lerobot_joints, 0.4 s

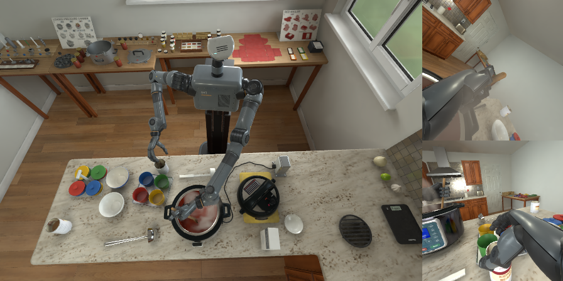R joints -48 54 1 129 -25 -10 120, 423 -324 173, 51 53 -68, 83 -51 23, 66, tips 17 4 124, 27 85 125, 6 87 125, -16 89 121. L joints 67 0 -14 31 104 -38 6, 750 -173 299, -14 -99 -5, -99 14 1, 0, tips 57 -99 77, 25 -46 57, 6 -44 53, -14 -42 49. Torso joints 841. Base. Camera 922 70 1272, -51 -7 -86, -11 99 -1
{"right_j1.pos": -48.0, "right_j2.pos": 53.9, "right_j3.pos": 0.7, "right_j4.pos": 128.5, "right_j5.pos": -24.6, "right_j6.pos": -9.8, "right_j7.pos": 119.8, "right_grip.pos": 69, "right_thumb_x.pos": 17.0, "right_thumb_y.pos": 4.0, "right_thumb_z.pos": 124.0, "right_index_x.pos": 27.1, "right_index_y.pos": 85.5, "right_index_z.pos": 125.0, "right_middle_x.pos": 5.6, "right_middle_y.pos": 87.2, "right_middle_z.pos": 124.6, "right_ring_x.pos": -16.4, "right_ring_y.pos": 89.3, "right_ring_z.pos": 120.7, "left_j1.pos": 66.6, "left_j2.pos": -0.2, "left_j3.pos": -13.5, "left_j4.pos": 31.4, "left_j5.pos": 104.4, "left_j6.pos": -38.0, "left_j7.pos": 5.7, "left_grip.pos": 0, "left_thumb_x.pos": 57.1, "left_thumb_y.pos": -98.9, "left_thumb_z.pos": 77.1, "left_index_x.pos": 25.3, "left_index_y.pos": -45.8, "left_index_z.pos": 57.2, "left_middle_x.pos": 5.6, "left_middle_y.pos": -43.6, "left_middle_z.pos": 53.5, "left_ring_x.pos": -13.6, "left_ring_y.pos": -41.8, "left_ring_z.pos": 49.1, "t1.pos": 841.3, "forward.pos": 0.0, "left.pos": 0.0, "turn_left.pos": 0.0}

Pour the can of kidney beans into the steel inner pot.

{"right_j1.pos": -36.7, "right_j2.pos": 73.1, "right_j3.pos": -10.8, "right_j4.pos": 130.3, "right_j5.pos": -25.1, "right_j6.pos": -21.1, "right_j7.pos": 119.8, "right_grip.pos": 52, "right_thumb_x.pos": 17.0, "right_thumb_y.pos": 13.7, "right_thumb_z.pos": 123.7, "right_index_x.pos": 26.7, "right_index_y.pos": 76.6, "right_index_z.pos": 125.0, "right_middle_x.pos": 5.6, "right_middle_y.pos": 80.0, "right_middle_z.pos": 124.6, "right_ring_x.pos": -16.0, "right_ring_y.pos": 80.4, "right_ring_z.pos": 120.7, "left_j1.pos": 57.6, "left_j2.pos": 6.4, "left_j3.pos": -26.8, "left_j4.pos": 52.1, "left_j5.pos": 103.4, "left_j6.pos": -38.0, "left_j7.pos": 29.9, "left_grip.pos": 0, "left_thumb_x.pos": 57.1, "left_thumb_y.pos": -98.8, "left_thumb_z.pos": 77.1, "left_index_x.pos": 25.3, "left_index_y.pos": -46.9, "left_index_z.pos": 56.7, "left_middle_x.pos": 5.6, "left_middle_y.pos": -44.8, "left_middle_z.pos": 53.2, "left_ring_x.pos": -13.6, "left_ring_y.pos": -42.6, "left_ring_z.pos": 48.9, "t1.pos": 841.4, "forward.pos": -0.1, "left.pos": 0.0, "turn_left.pos": 0.0}
